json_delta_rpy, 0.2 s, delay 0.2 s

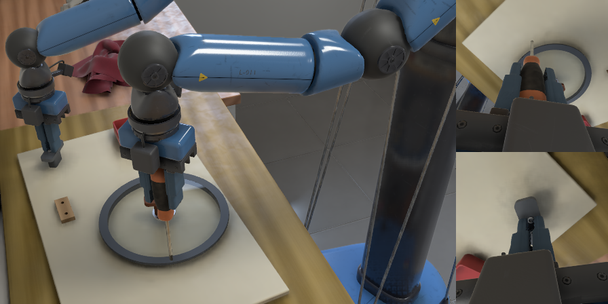R 577 -471 61, 0 0 -100, 52 -85 0, 8. L 606 -40 218, 0 0 -100, 40 -92 0, 29. Base. Camera 972 492 801, -54 -57 -62, -72 69 -1

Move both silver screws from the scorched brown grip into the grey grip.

{"right": {"grip": 0.05}, "left": {"grip": 0.21}}
